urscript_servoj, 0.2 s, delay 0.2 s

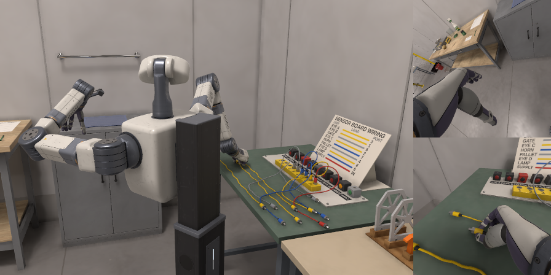R joints 134 51 122 120 3 -50 -103, 166 -707 14, 49 -38 -79, -61 -79 0, 1, tips 16 36 124, 16 60 125, 7 44 69, -10 40 60, -21 40 55. L joints 87 11 -61 89 49 -104 62, 601 -8 279, 0 0 -100, -100 0 0, 96, tips 15 12 123, 21 -106 124, 4 -106 125, -13 -107 122, -28 -104 102. Torso joints 681. Base. Camera -799 889 710, 57 -77 -29, -80 -59 0
servoj([2.3363, 0.8946, 2.1292, 2.0868, 0.0462, -0.8673, -1.7942]) # right
rq_move(251) # right
set_thumb([0.016, 0.036, 0.124]) # right
set_index([0.016, 0.060, 0.125]) # right
set_middle([0.007, 0.044, 0.069]) # right
set_ring([-0.010, 0.040, 0.060]) # right
set_little([-0.021, 0.040, 0.055]) # right
servoj([1.5183, 0.1983, -1.0640, 1.5490, 0.8552, -1.8216, 1.0772]) # left
rq_move(0) # left
set_thumb([0.015, 0.012, 0.123]) # left
set_index([0.021, -0.106, 0.124]) # left
set_middle([0.004, -0.106, 0.125]) # left
set_ring([-0.013, -0.107, 0.122]) # left
set_little([-0.028, -0.104, 0.102]) # left
set_torso([0.681])
set_base([0.000, 0.000, 0.0000])

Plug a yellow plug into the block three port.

servoj([2.4122, 0.7202, 1.9836, 2.1340, -0.0377, -0.6541, -1.7809]) # right
rq_move(255) # right
set_thumb([0.016, 0.043, 0.122]) # right
set_index([0.017, 0.052, 0.123]) # right
set_middle([0.007, 0.044, 0.064]) # right
set_ring([-0.010, 0.041, 0.058]) # right
set_little([-0.021, 0.041, 0.052]) # right
set_base([0.000, 0.000, -0.0002])
